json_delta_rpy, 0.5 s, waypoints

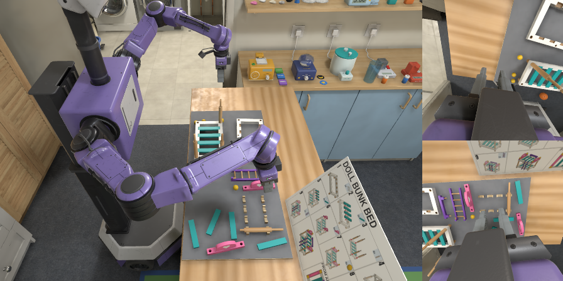R 606 -314 208, 19 4 -98, 13 -99 -1, 28. L 480 320 190, 0 -1 -100, 0 -100 1, 29. Base. Camera 434 -801 926, 0 69 -72, 100 -1 -1

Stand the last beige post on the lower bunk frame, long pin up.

{"right": {"position": {"x": 6.6, "y": -66.5, "z": -95.8}, "rotation": {"roll": -3.1, "pitch": 16.7, "yaw": -6.6}}, "left": {"position": {"x": 0.4, "y": 0.3, "z": -0.2}}}
